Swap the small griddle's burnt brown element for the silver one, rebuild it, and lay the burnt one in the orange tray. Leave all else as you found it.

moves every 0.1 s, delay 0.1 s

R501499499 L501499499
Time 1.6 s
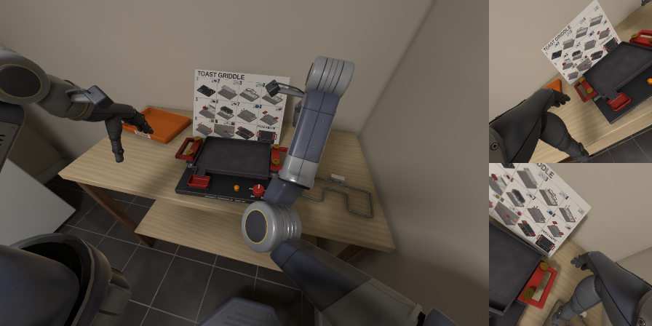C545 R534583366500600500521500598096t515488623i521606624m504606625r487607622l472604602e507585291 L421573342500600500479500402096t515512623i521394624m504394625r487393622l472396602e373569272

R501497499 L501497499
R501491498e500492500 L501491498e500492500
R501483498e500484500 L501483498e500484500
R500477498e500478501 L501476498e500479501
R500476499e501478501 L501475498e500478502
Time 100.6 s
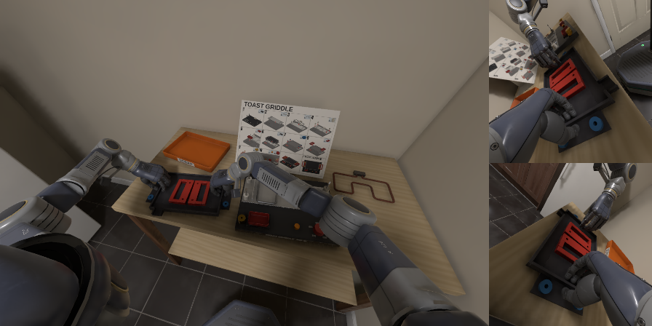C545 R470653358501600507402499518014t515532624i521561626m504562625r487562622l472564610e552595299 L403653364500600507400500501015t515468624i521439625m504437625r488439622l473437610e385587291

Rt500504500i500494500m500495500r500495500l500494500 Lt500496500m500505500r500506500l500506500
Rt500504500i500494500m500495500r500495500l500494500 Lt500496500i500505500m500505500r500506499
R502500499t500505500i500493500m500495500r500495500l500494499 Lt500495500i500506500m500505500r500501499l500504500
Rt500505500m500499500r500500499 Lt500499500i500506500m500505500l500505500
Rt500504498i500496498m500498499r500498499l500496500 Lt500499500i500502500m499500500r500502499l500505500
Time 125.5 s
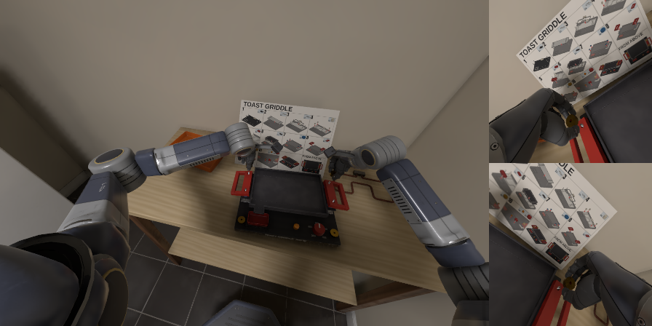C545 R575622359500600500515500599019t515531624i521564625m504565625r487560621l472562609e603599266 L498622371500600500485500401019t515470624i521437625m504436625r487442622l473440610e418579322

R498517498503500497500 L500517498500500502500
R498517498502500498500 L500517498501500502500
R499512498502500498500 L500512498
R499509498501500499500 L500508499
R499507499 L499507499
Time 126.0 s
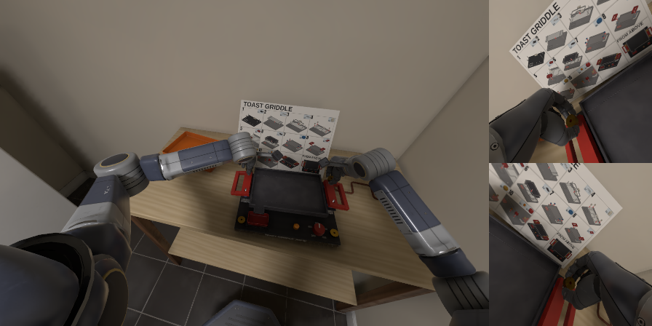C545 R574630359504600503515496599019t515531624i521564625m504565625r487560621l472562609e601604263 L498629371498600501485501401019t515470624i521437625m504436625r487442622l473440610e419582321

R500506499 L499507499
R499506499 L499506499
L500503499
hold
R499499499
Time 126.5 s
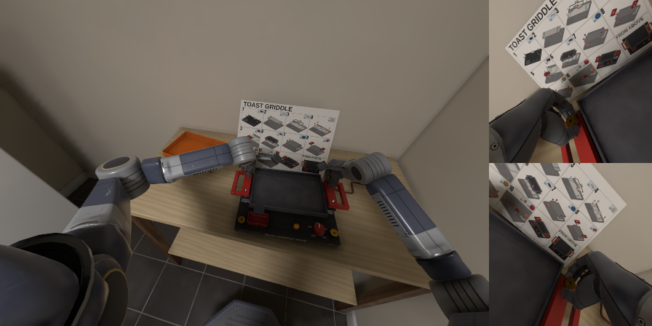C545 R575633359503600503515496599018t515531624i521564625m504565625r487560621l472562609e600606262 L498632371498600501485501401019t515470624i521437625m504436625r487442622l473440610e419584321

hold
hold
Rt501510498i499492498m501494498
Rt501508498i499494498m501496498 Lt501493498i500504499m500503499
Rt500503499i500498499m500499499 Lt500498500i500501500m500501500
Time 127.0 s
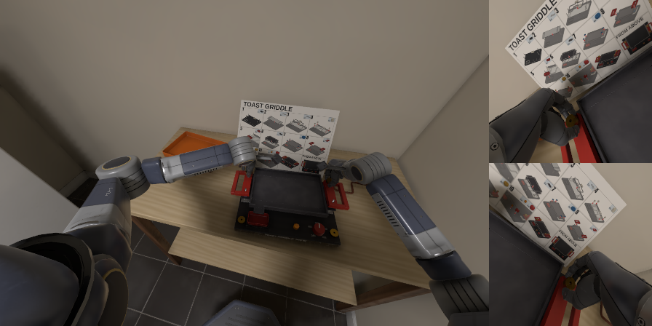C545 R575633359503600503515496599019t515531624i521564625m504565625r487560621l472562609e600606262 L498632371498600501485501401019t515470624i521437625m504436625r487442622l473440610e419584321

Rt500499500i500501500m500501500r500501500l500501500 Lt500501500i500499500m500499500r500499500l500499500
Rt500498500i500502500m499502500r500503500l500503500 Lt500502500i500498500m500498500r500497500l500497500
Rt500497500i500503500m500503500r500504500l500504500 Lt500503500i500497500m500496500r500496500l500496500
Rt500496500i500504500m500504500r500505500l500505500 Lt500504500i500496500m500496500r500495500l500495500
R500500499t500491500i500508500m500507500r500512500l500512500 Lt500509500i500491500m500492500r500489500l500489500
Rm500506500 Lr500488500l500489500
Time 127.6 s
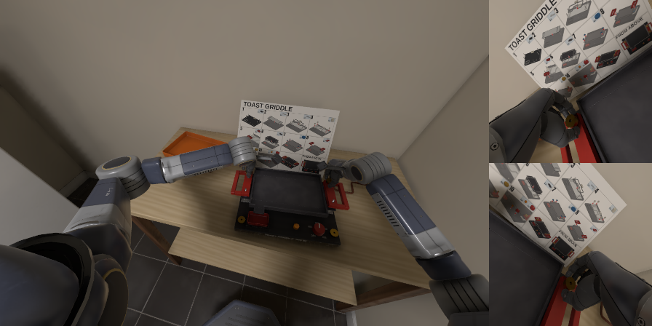C545 R574632359503600503515496599027t514527624i521568625m504569625r487565621l472567609e600606262 L498633371498600501485501401027t514474625i522433626m504431626r487437622l473435610e419584321

Lr500489500l500490500
hold
hold
Lt501500500
R496499499499500500500 L497499499499500500500
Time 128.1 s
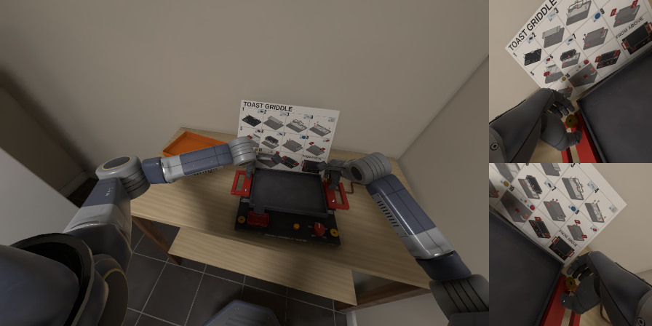C545 R575633359503600503515496599039t514520624i521574625m504574625r487575621l472577609e600606262 L498633371498600501485501401040t514481624i522426626m504425626r487425622l473424610e419584321

R479496503496500502500e496492517 L485497502498500499500e489496497
R465494505494500504500e492488527 L476495503496500498500
R477496497 L486497494
R503500487 L506500485
R533501484 L532501484
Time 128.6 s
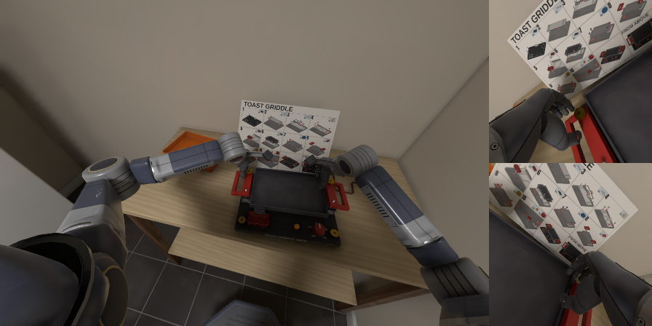C546 R566632358500600497515503599039t514520624i521574625m504575625r487575621l472577609e599603268 L493632369500600496485496401040t515481624i522426626m504425626r487425622l473423610e414583318

R549500488 L549500488e541499516
R541501496m500499500r500496500 L540500496i500505499
R517500505499501500500m500496500 L516499504i499501500m501504499
R472498512m500499500e493493522 L472499512r501502499
R441498513e485494531 L441499513
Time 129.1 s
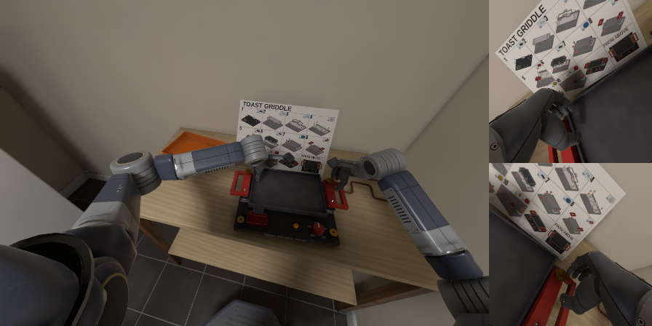C545 R578632358499600497515503599040t514520624i521575625m504574625r487575622l472577609e601604262 L505632368499600497485497401040t515481624i521426625m504426625r487424622l473423610e425583324

R456499501 L457500501
R495499488 L495500487
R534500484 L533499483m500499500
R552501488 L552499488e542496517
R543502496 L544500496i502505499
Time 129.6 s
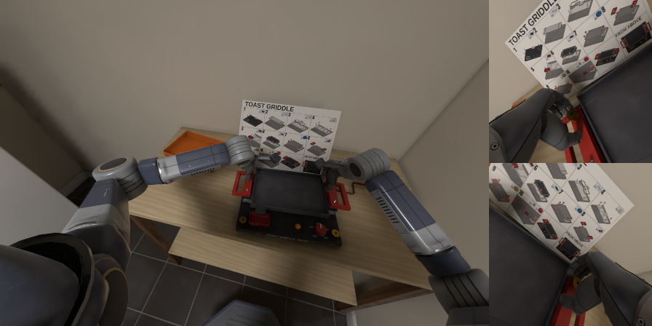C546 R574631356500600497515503599042t514520624i521574625m504578626r488577622l472577609e602604264 L500632367500600497486497401043t515481624i520423626m503422626r488425621l473423610e419584320

R516500505 L516499504i501501500m500504500r500501500
R472498512e492494521 L471499512m500501500
R441498513e485495530 L441499513
R456499501 L457500501
R495499488 L496500487
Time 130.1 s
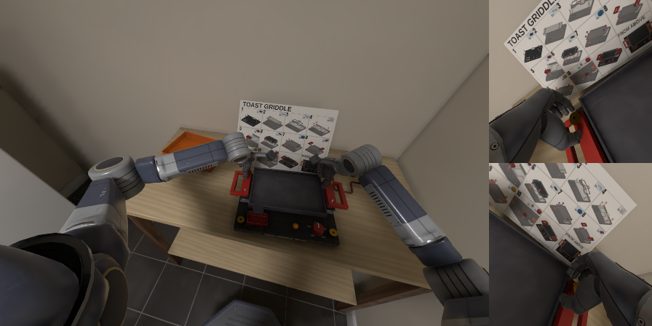C545 R565632360500600497515503599040t514520624i521574625m504575625r488575622l472577609e599603268 L492632371499600497485497401040t515481624i521425626m504426625r488425621l473423610e416583320

R534500483 L534499483
R552501487 L552499487e542498516
R543501497 L543500496i500505499
R517500505 L516499505m501504499
R472498511 L471499512m500501500
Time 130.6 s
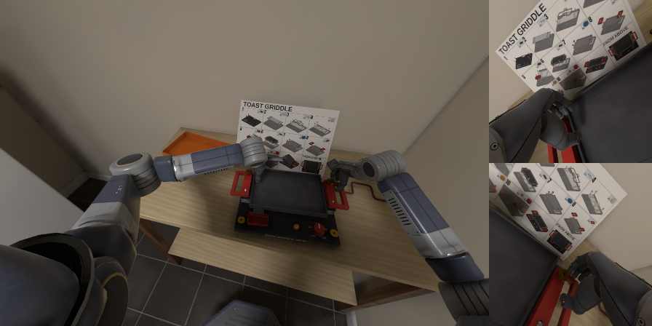C545 R579632357499600497515503599040t514520624i521575625m504575625r488575622l472577609e601604262 L506632368499600496485496401040t515481624i521426625m504425625r487424621l473423610e425584324

R441498513e485496530 L441499513e454501484
R456499501 L457500501i500499500
R495499488 L495500488
R534500484 L534499483
R552501488 L552499487e542499516
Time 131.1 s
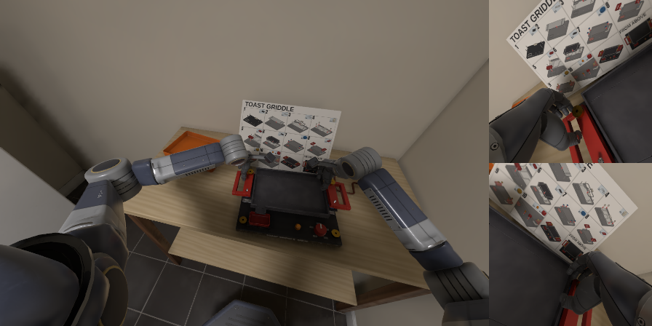C546 R568632357500600497515503599040t514520624i521574625m504574625r488577622l472577609e601604267 L495632368500600497485497401041t515481624i520424625m504426625r487425621l473423610e416584318

R543501496 L543500495i501505500e536496513
R516500505 L516499504i500502500
R472498512 L471498512
R441498513e485496530 L441499513e455502484
R456499501 L457500502
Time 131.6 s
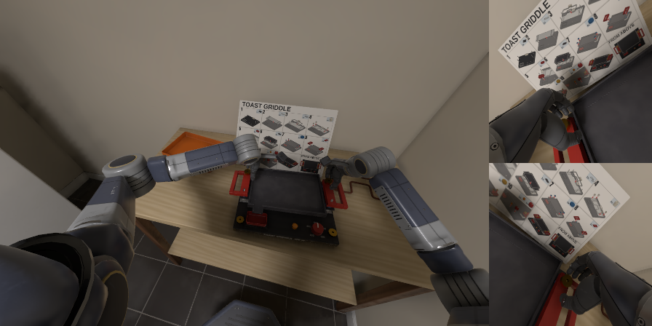C545 R571632359499600497515503599040t514520624i521574625m504575625r488575622l472577609e599603265 L498632370499600497485497401040t515481624i521426625m504425625r487425621l473423610e421584322

R496499488 L496500488
R534500483 L534499483
R552501487 L552499487e542498516
R543501497 L543500495i501504500
R522500504 L516500504
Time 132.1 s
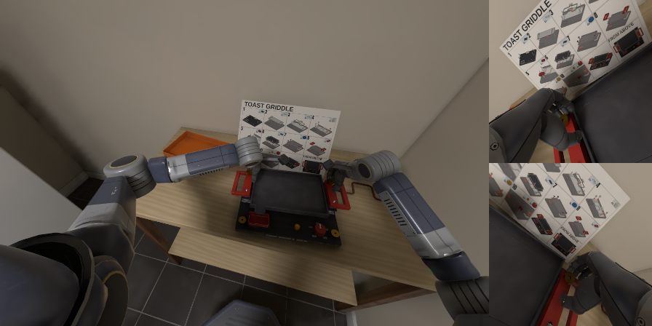C546 R579633355499600497515503599041t514520624i521576625m504575625r488575622l472577609e602604261 L506633366499600496485496401040t515481624i521426625m504425625r487424621l473423610e425584323

R504498505 L471499512
L440499515e454500484
R496498500 L452499509
L483499502
L501499499
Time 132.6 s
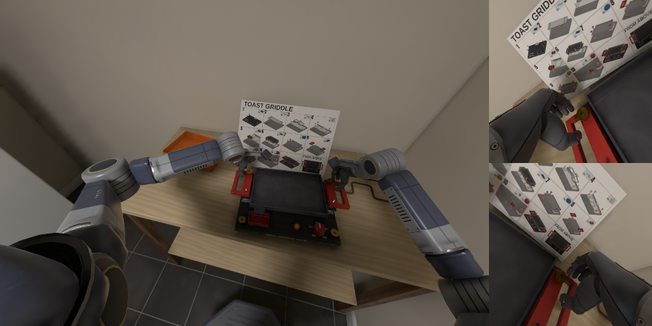C545 R581632357500600497515503599040t514520624i521574625m504575625r488575622l472577609e604603262 L491632372500600497485497401040t515481624i521426626m504425625r487425621l473423610e414584318

hold
hold
hold
hold
R498499499 L498500499
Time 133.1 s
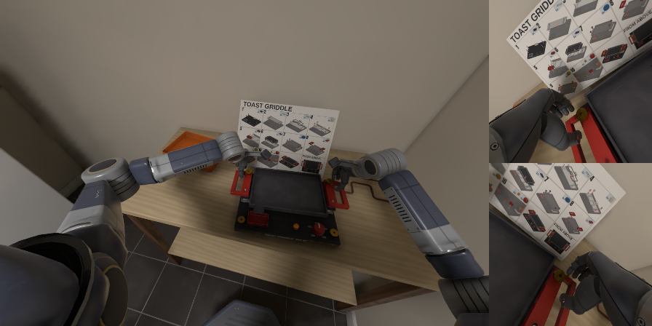C545 R581632357500600497515503599040t514520624i521574625m504575625r488575622l472577609e603603262 L491632372499600497485497401040t515481624i521426626m504425625r487425621l473423610e413584318

hold
hold
L500499499
hold
R481499503e497497510 L502499495
R450499510e487496526 L507499487
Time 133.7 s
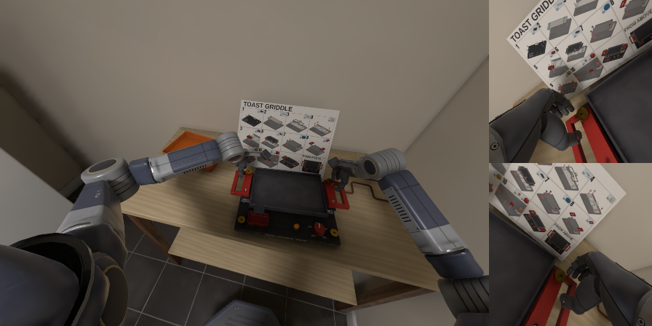C545 R581632357500600497515503599040t514520624i521574625m504575625r488575622l472577609e603603262 L491632372499600497485497401040t515481624i521426626m504425625r487425621l473423610e413584318

R448499506e486499524 L522500484
R478499492e496503503 L541500486
R516500484e507504484 L546500491
R545500485e513502475 L531499500
R548500491 L496499508r501503500
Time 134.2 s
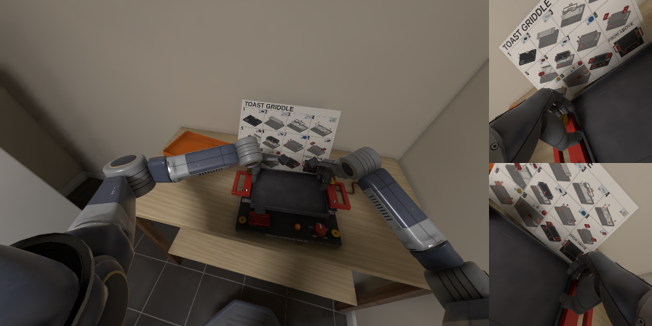C546 R568632356500600497515503599040t514520624i521574625m504574625r488577622l472577609e601604265 L505632366499600497485497401041t515481624i521425626m504424626r487423622l473423610e425584322

R530500501 L453499513
R492499510 L446499507e459502484
R450498515 L475500493
R447500508 L514501486
R480500493 L543500487e537499515
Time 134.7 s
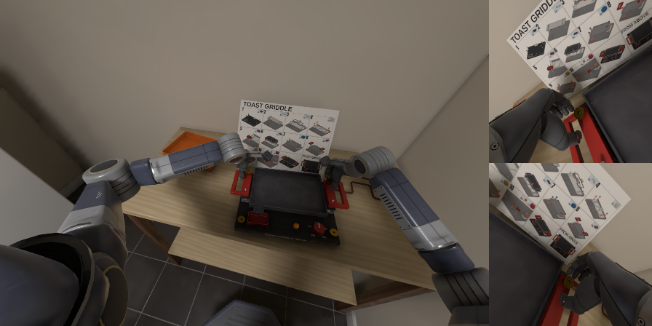C545 R568632360500600497515503599040t515520624i521574625m504575625r488575622l472577609e599603269 L493632369500600497485497401040t515481624i521425626m504425625r488425622l473423610e416585319

R519500484e509502484 L549500491e541497516
R546500484e515500475 L533499499
R547500491e512498481 L497499507
R528500501 L453498513
R491499510 L446499507
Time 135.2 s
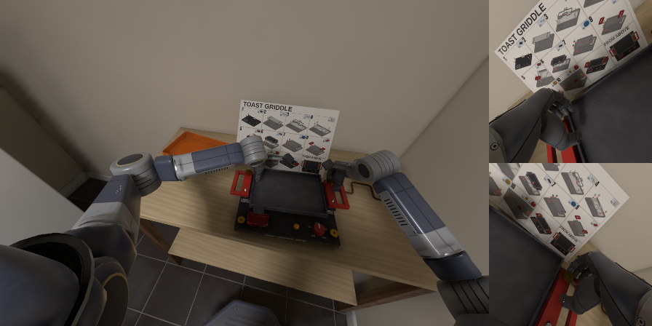C545 R577632355499600497515503599042t514520624i522578626m504575625r488575622l472577609e602604261 L504633369499600497485496401040t515481624i521426626m504425625r488425622l473423610e423584323

R449498515 L476500494e482501492
R448499508 L515501485e512498506
R481500493 L544500486e536498515
R519500484 L548499491
R545500484 L533499499
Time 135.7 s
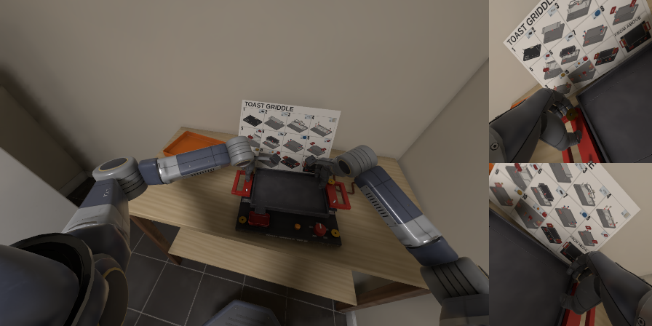C546 R567632357500600496515503599040t514520624i521574625m504574625r488575622l472577609e601604265 L503633366500600497485497401042t515481624i521425626m503423626r487424622l473423610e425584322

R546500491e513498481 L496499507
R528500501 L453499513e462501487
R492498509i499495500 L447499507e458501484
R450498515i500499500 L476500493
R448500508 L514501485
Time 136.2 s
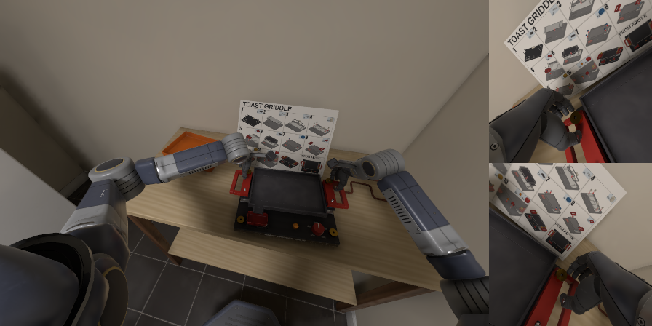C545 R575632358499600497515503599040t514520624i521574625m504574625r488575622l472577609e600603267 L492632370500600497485497401040t515481624i521426626m504425625r488425622l473423610e413585318

R480500493 L543500487
R519500484e508503484 L549500491e541497516
R546500484e515500475 L534499498
R547500491 L497498507
R530499501 L453498514
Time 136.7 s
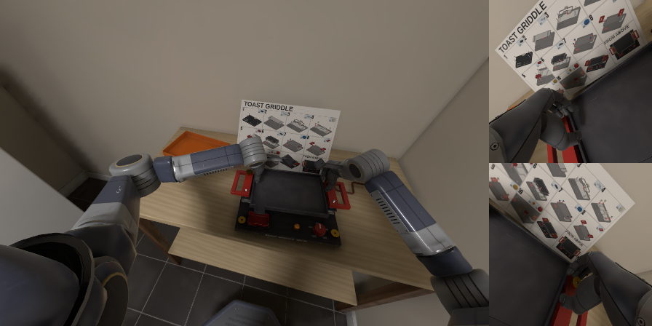C546 R573632355500600497514503599042t514520624i521574625m505580626r488577622l472577609e602604262 L507633367499600496485496401040t515481624i521426626m504425625r488425622l473423610e426584323

R492499509i499495500 L447499507e457502483
R449498515i500499500 L476500493
R447499508 L514501486
R480500493 L543501487
R519500484e509502484 L549499491e541497516
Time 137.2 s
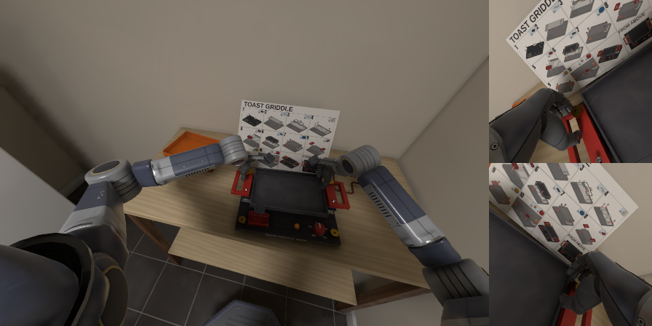C546 R565632359500600496515503599040t514520624i521574625m504575625r488575622l472577609e600604268 L497633368500600497486497401042t515481624i520422626m504426625r488425622l473423610e421586320

R546500484e515500475 L533499498
R547499491e512498481 L496498507
R528499501e505496495 L453498513
R509499506i499495500e501496504 L444499512
Ri499499500 L468500506
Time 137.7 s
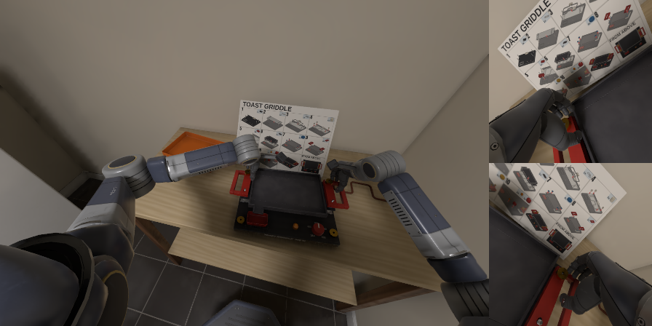C545 R580633356499600497515503599040t514520624i522575625m504575625r488575622l472577609e602603261 L497633370499600497485497401040t515481624i521426626m504425625r488425622l473423610e417584321

hold
hold
R503500499
L500499498
hold
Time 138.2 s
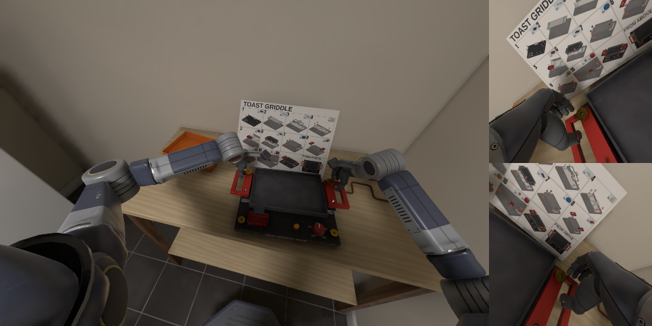C545 R581633357500600497515504599040t514520624i521574625m504575625r488575622l472577609e603603262 L490633372499600497485496401040t515481624i521426626m504425625r488425622l473423610e412585318

R499498499
R500499499
hold
hold
hold
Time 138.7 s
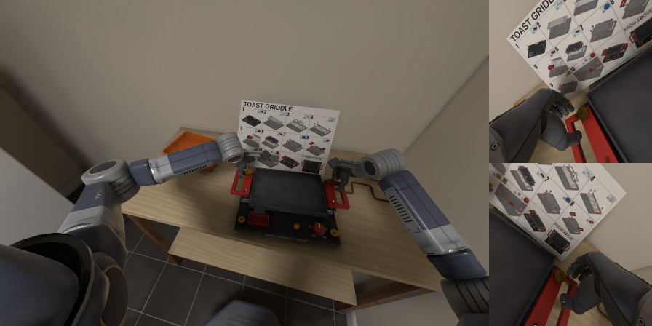C545 R581632357500600497515503599040t514520624i521574625m504575625r488575622l472577609e603603262 L491633372499600497485497401040t515481624i521426626m504425625r488425622l473423610e413585318

R499485498 L499486498
R498473493 L499473493
R492476476 L499476475
R487487458501500500500e506508476 L500487455501500500500e491498496
R484494449e504514468 L500494446e491501495
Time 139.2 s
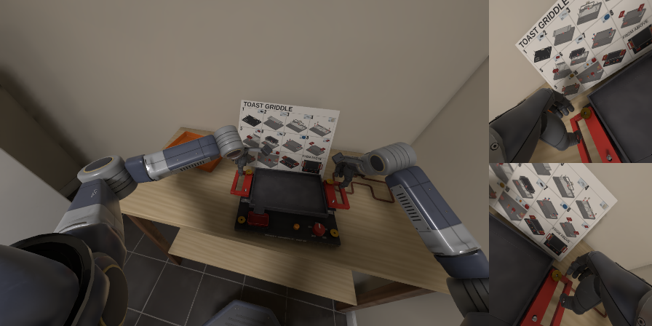C546 R580625352500600497515503599040t514520624i521574625m504574625r488575622l472577609e605601260 L491625367499600497485497401040t515481624i521426626m504425625r488425622l473423610e411582318

R483498447501500500500e499517466 L499498444501500500500e495504496
R483501447501500500500e496518464 L499500445501500500500e498507496
R483505449 L499504446e502508498
R486516454 L499515451500500500500e504513497
R488527461500500500500 L500527459500500500500e505517495
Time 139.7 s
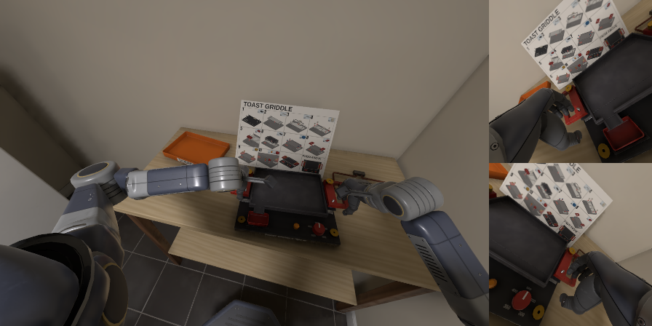C545 R572624326500600500516500599040t514520624i521574625m504574625r488575622l472577609e604610241 L491624338500600500485500401040t515481624i521426626m504425625r488425622l473423610e409585316

R492530476 L500530475
R495526490500499500500 L500527489
R498516498 L500517497
hold
R500500499
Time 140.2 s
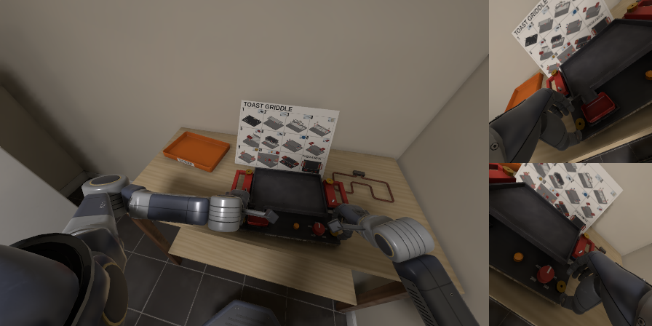C545 R568637315500600500515500599040t514520624i521574625m504574625r488575622l472577609e595619224 L491637326500600500485500401040t515481624i521426626m504425625r488425622l473423610e410592313

hold
hold
hold
R500510501 L499510499
R500521502 L499520499501500500500e498505496
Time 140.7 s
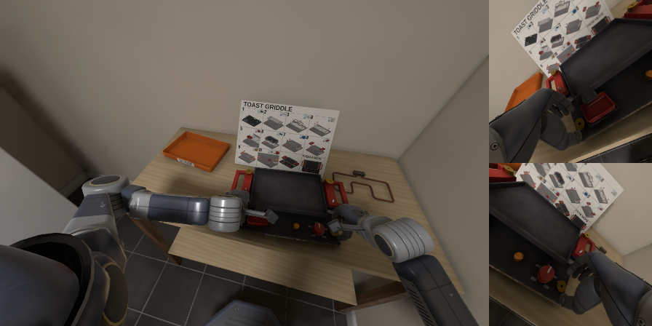C545 R568637315500600500515500599040t514520624i521574625m504574625r488575622l472577609e595619224 L491637326500600500485500401040t515481624i521426626m504425625r488425622l473423610e409592313

R500522500 L499522499e498505496
R500517499 L499518500
R500510499 L500510499
hold
hold
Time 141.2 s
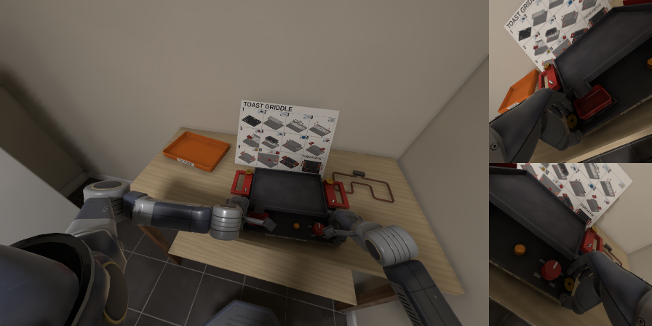C545 R568646315500600500515500599040t514520624i521574625m504574625r488575622l472577609e592621220 L491647327500600501485501401040t515481624i521426625m504426625r488425622l473423610e409595311

hold
Ri501500500
Rt501503501i501496500m500496500r500495500l500496500 Lt500496500i500504500m500504500r500504500l500502500
Rt501511501i500488500m500488500r500488500l500488500 Lt500488500i500512500m500512500r500512500l500510500
Rm500488500r500488500l500488500 Lm500512500r500512500
Rt500506500i500498500m500496500r500495500l501494500 Lt500494500i500503500m500501500r500506500
Rt500508498i500496499m500498499r500497500l501496500 Lt500493498i500504499m500502499r500504500l500505499
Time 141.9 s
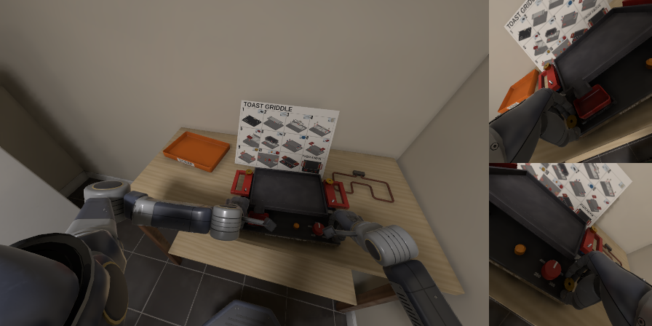C545 R568646315500600500515500599022t515527625i521564626m504564625r488563622l472566609e592621220 L491646326500600500485500401022t515473625i521436626m504436626r488436622l473432610e409595312

Rt501513496i500494498m500498499r500496500l500496500 L499501501t501488497i500506498m500502499r500504500l500506500
R500499500t501515496i500491498m500496499 L499500501t501485496i500509498m500506499
R500493500m501495498 L499493499
R500485499t501510497i499493498m501495498l500499500 L499485499r500502500l500502500
R499472498t500507498i499494498r500499500 L499472499t500492498i500506498
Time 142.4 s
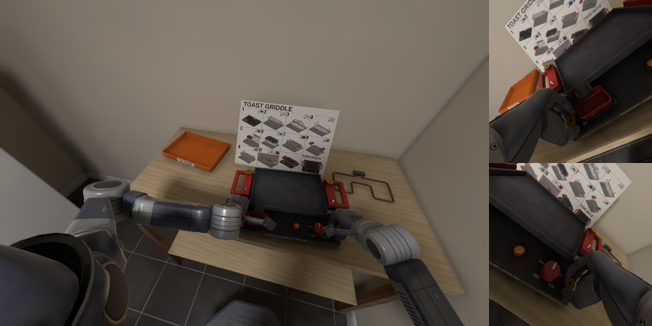C545 R568645315500600500515500599018t515531624i522564625m504565625r488559622l472561609e592621221 L491645326500600500485500401019t515470624i521437625m504435626r488441622l473439610e409595311

R499462500m500496499 L500461501e504485510
R502457509t501508498i500495499e523484537 L502456510e506480513
R504457521t501510498e527477548 L504457522t501490497e505479513
R505470537t501511497i500494499e520476551 L506471537t501488497i499506498e504483509
R506486547t501513497i499493498e511479545 L507487547t501487496i499507498m501505498e503488506
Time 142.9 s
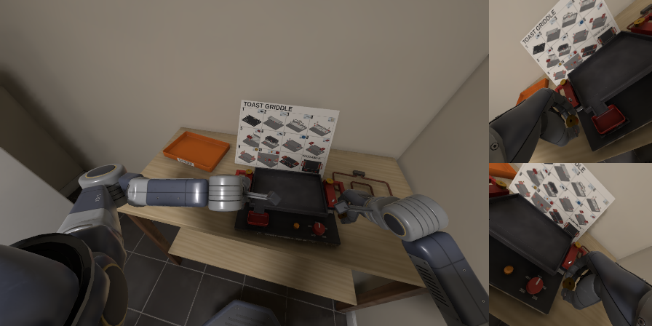C545 R570624322500600500515500599019t515530624i521563625m504564625r488558622l472561609e601614236 L492624334500600500485500401019t515470624i521437625m504436626r488442622l473440610e411587317

R505496540t501513496m500495498e505485533 L505496542e503493504
R503498528t501514496i499491497m500494498r500499500l500498500 L503499529t501487496m501506498l500501500e504496503
R502499514 L502499515i500508498
R501499505 L501499505
R501500501
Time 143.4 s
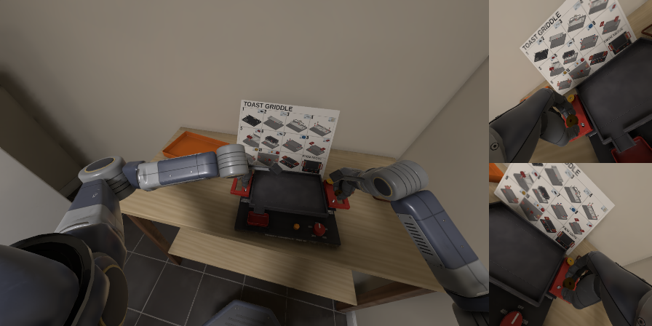C545 R572622338500600500515500599018t515531624i521563625m504564625r488558622l472559609e604607252 L494622350500600500485500401018t515469624i521437625m504436626r488442622l473440610e412583318

hold
L499500499
hold
hold
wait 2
L500500498
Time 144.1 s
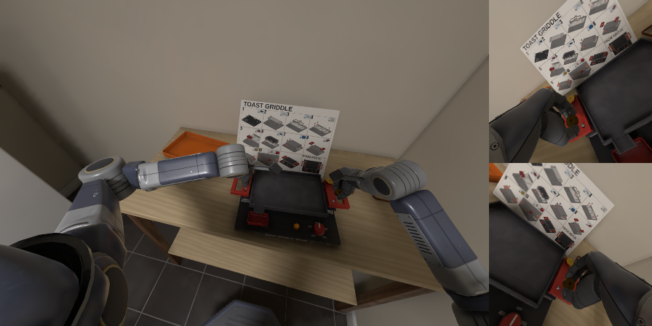C545 R572622339500600500515500599018t515530624i521563625m504564625r488558622l472559609e604607252 L494622350500600500485500401018t515469624i522437625m504436626r488442622l473441610e412583318

hold
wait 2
R498508498501500499500 L500508499502500501500
R497516497502500499500 L501516498503500502500
R497515498503500499500 L501515498503500501500
R499511498 L500511498
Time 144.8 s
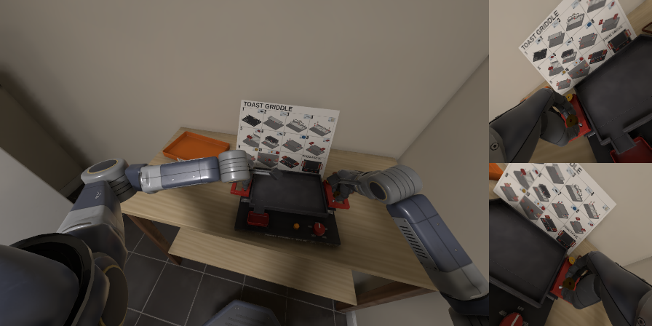C545 R571627338501600502515498599018t515530624i521563625m504564625r488558622l472559609e602610249 L495627350498600503485503401018t515469624i522437625m504436626r488442622l473441610e413585318

R499508499 L499508499
R499507499 L499506499
R500507499 L499506499i499508498m500507497
R500507499 L499506499
L500504499
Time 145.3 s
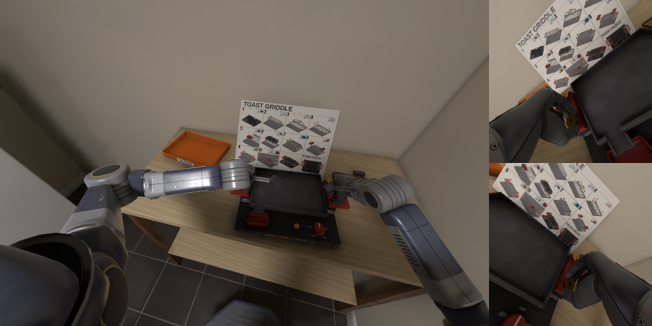C545 R571632338501600503515497599018t515531624i521563625m504564625r488558622l472559609e601613247 L495631350498600504485504401018t515470624i522437625m504436626r488442622l473441610e413588317

Rt500513497i500492498m501494498
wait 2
R499500498t500510497i500494498m500495498 Lt501490498i499506498m500505498
Rt500503499i500498499m500498499 Lt500497499i500502499m500502499
Rt500499500i500501500m500501500r500501500l500501500 Lt500501500i500499500m500499500r500499500l500499500
R499500499t500498500i500502500m500502500r500503500l500503500 Lt500502500i500498500m500498500r500497500l500497500
Rt500496500i500503500m500503500r500504500l500504500 Lt500503500i500497500m500497500r500496500l500496500
Rt500495500i500504500m500504500r500505500l500505500 Lt500504500i500496500m500496500r500495500l500495500
